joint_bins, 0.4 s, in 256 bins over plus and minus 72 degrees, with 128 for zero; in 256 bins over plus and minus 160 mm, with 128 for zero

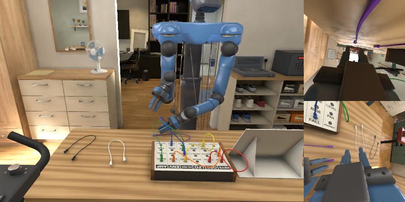R joints 1 -3 142 -27 -102 -42, 450 -321 1023, 52 -45 -72, 25 -73 64, 28. L joints -47 7 85 43 -46 129, 382 -269 842, 13 -86 -50, 99 15 0, 28. Torso joints 667. Base. Camera 1521 -324 1469, -94 0 -35, -1 100 1

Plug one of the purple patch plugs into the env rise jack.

128 128 128 128 128 128 77 125 134 114 131 137 123 77 128 128 128 128
